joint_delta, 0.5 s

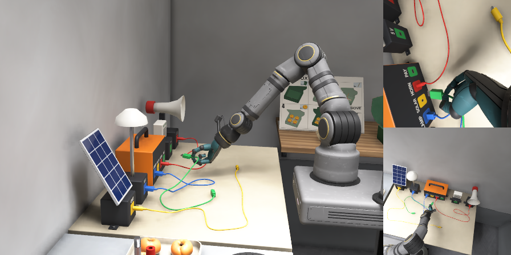R joints 72 39 49 123 8 -7 108, 528 -148 79, 95 26 -19, -11 -30 -95, 0, tips 14 34 91, 15 48 92, 6 38 53. Torso joints 528. Base. Camera 320 1362 579, 13 -96 -25, -99 -14 1

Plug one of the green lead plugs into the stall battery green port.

R506781514138377779392501t505522482i505478482m500500500
